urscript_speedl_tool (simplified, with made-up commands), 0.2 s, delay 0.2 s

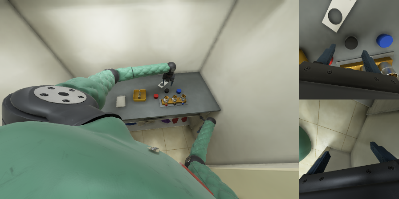R 568 1100 350, 0 100 0, 78 0 62, 110. L 182 766 712, 0 100 -1, 94 0 -34, 72. Base. Head 34 55. Camera 1677, 0 83 56, 100 0 0

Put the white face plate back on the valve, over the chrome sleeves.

right: speedl(in_tool([0.000, 0.000, 0.000, 0.00, 0.00, 0.00]), a=5)
right: rq_move(0)
left: speedl(in_tool([0.204, -0.066, 0.087, 0.00, 0.00, 0.49]), a=5)
left: rq_move(89)
set_base([0.000, 0.000, 0.00])
set_head([0.00, 0.00])
